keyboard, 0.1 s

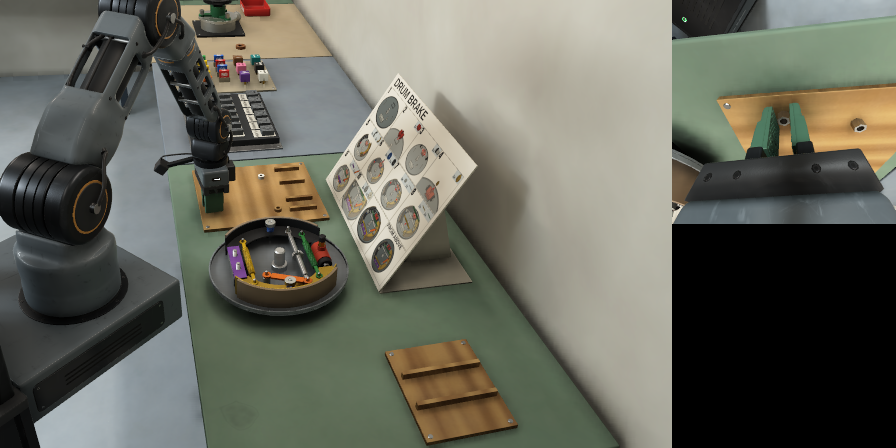R -213 790 1223, 0 100 0, -36 0 93, 17. Base. Camera 807, 4 56 83, 100 -7 0

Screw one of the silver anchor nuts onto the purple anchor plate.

> x17
